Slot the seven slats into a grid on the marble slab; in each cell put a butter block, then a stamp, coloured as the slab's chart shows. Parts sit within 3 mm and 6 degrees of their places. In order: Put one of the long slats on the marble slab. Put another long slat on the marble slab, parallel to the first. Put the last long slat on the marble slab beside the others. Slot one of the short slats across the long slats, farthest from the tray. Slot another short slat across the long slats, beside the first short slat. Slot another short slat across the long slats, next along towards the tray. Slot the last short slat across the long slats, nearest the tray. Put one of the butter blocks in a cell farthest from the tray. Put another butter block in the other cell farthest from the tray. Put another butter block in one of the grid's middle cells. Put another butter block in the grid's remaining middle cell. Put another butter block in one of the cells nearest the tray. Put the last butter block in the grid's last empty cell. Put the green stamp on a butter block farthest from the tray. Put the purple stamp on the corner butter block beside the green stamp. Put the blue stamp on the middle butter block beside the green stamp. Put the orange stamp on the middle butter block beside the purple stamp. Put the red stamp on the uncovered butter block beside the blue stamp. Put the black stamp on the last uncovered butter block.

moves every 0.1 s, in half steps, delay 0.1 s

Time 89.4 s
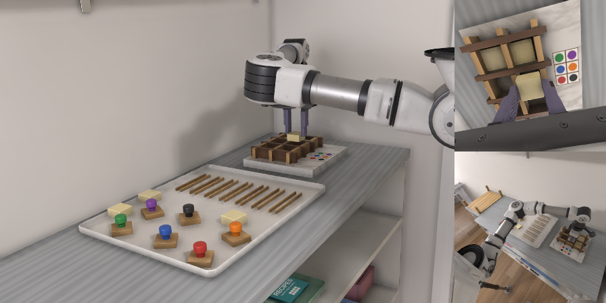C517 R546592575500600500581499442038e519537488

R500522500
R500518500
R500512500
R500506500
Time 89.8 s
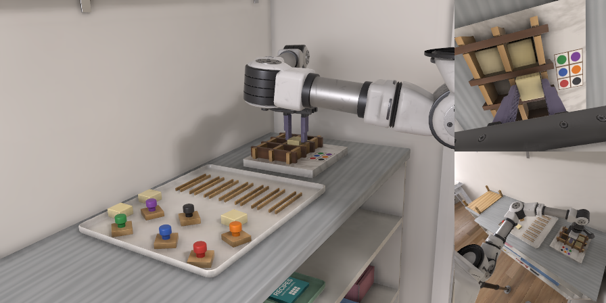C517 R546597574501600500581499441038e519539488

hold
hold
hold
R500500500500500500512
hold
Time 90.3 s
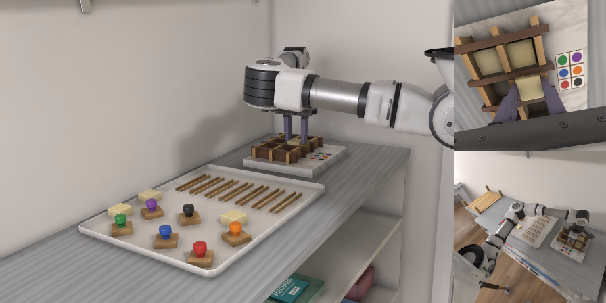C517 R546597574501600500581499442038e519539488

hold
hold
hold
hold
R498482497
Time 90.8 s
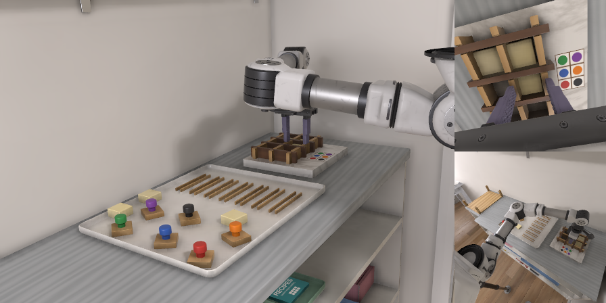C517 R546597574501600500581499441050e519539488

R495464489
R484458463500502500500
R472464435
R461476414500504500500
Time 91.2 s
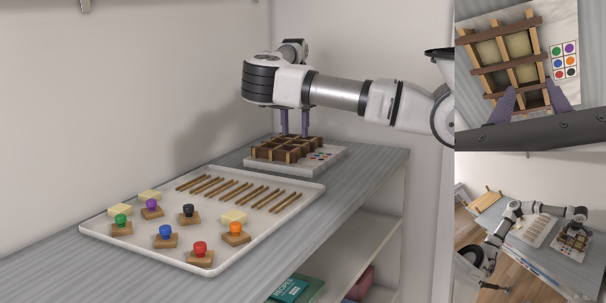C517 R544591569500600500581499441050e518536485

R456488405500504500500
R453496402500504500500
R453500402497504499500e479510400
R456504402497506499500
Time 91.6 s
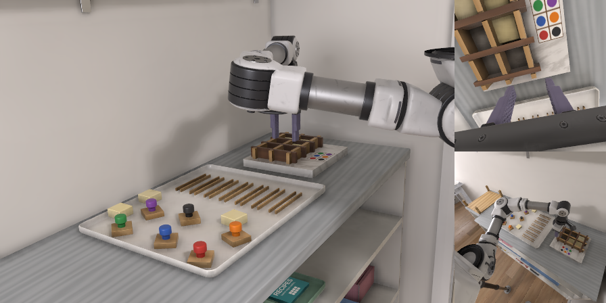C517 R534588550500600501579500439050e511534465

R456506402
R453504402500504500500
R453504402500504500500
R453504402499504498500
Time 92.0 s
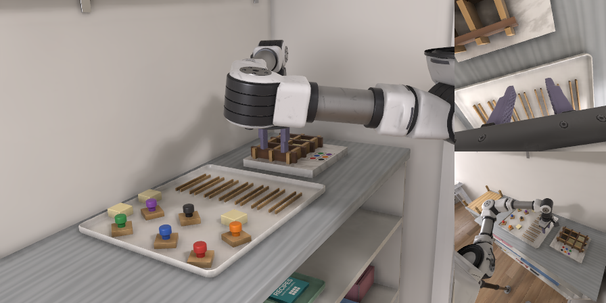C517 R525589529501600501577500436050e509537443

R453506402497504499500
R453504402498504501500
R456504402498504501500
R456502402499504498500
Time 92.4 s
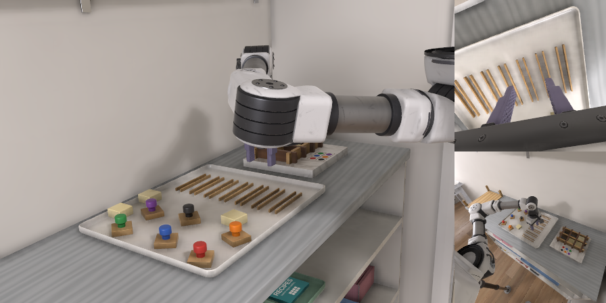C517 R515590509501600501575500434050e513539421

R453504402499504498500
R453508402500506500500
R457512404
R461518414498504501500
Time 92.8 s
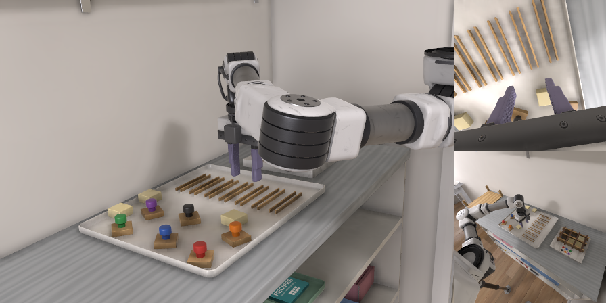C517 R506591488501600501572500431050e521541402

R468524428
R478528453e524522466
R486526473500502500500e513524483
R494516490
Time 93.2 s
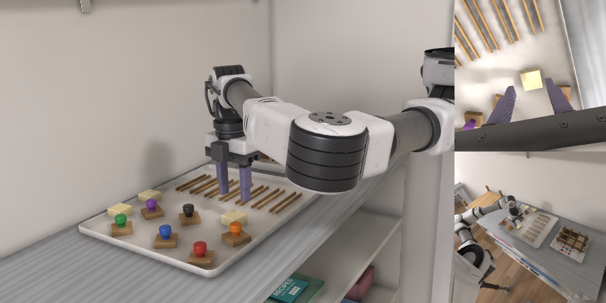C517 R500596475501600501571500430050e529545390

hold
hold
hold
R500518500
R500536500
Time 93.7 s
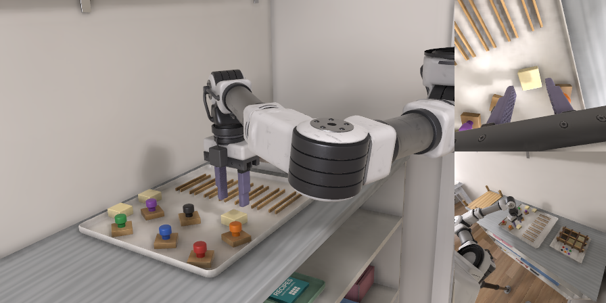C517 R500597474501600501571500429050e529547389

R500540500
R500532500500500500497
R500520500
R500510500
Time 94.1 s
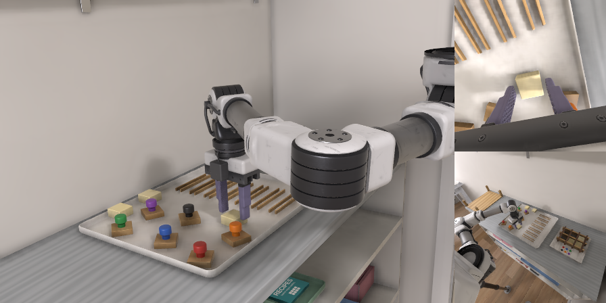C517 R500605475501600501571500429050e530551389

R500504500
R500502500500500500497
hold
R500500500500500500497
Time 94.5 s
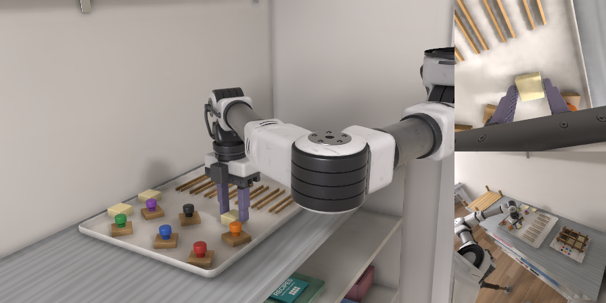C517 R500606475501600501571500429044e530551389

hold
R500500500500500500497
hold
R500500500500500500497
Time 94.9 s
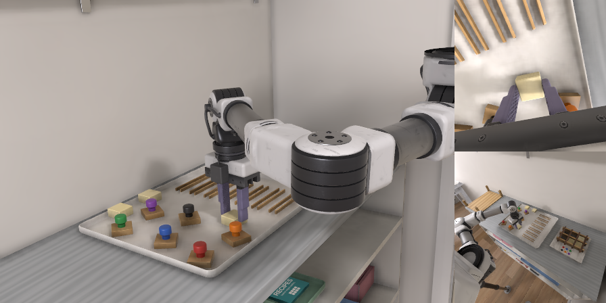C517 R500606475501600501571500429039e530551389

hold
R500496500
R500478500
R503456505
R510446527
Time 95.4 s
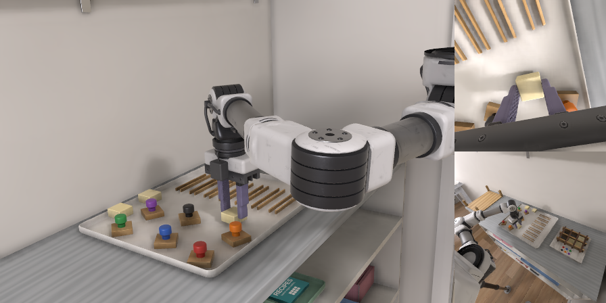C517 R500603475501600501571500429038e530550389

R518450552500498500500
R526462580500496500500
R532472598500496500500
R536482607500496500500
